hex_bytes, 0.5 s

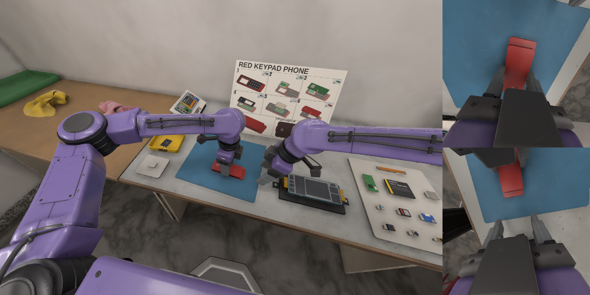R 143 451 291, -32 94 11, 34 0 94, 60. L 24 479 336, 0 100 1, -35 1 -94, 48. Base. Head 11 48. Camera 504, 0 74 67, 100 0 0

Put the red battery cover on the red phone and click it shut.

8008008008008008005B68027FE701800800800996800800800800800
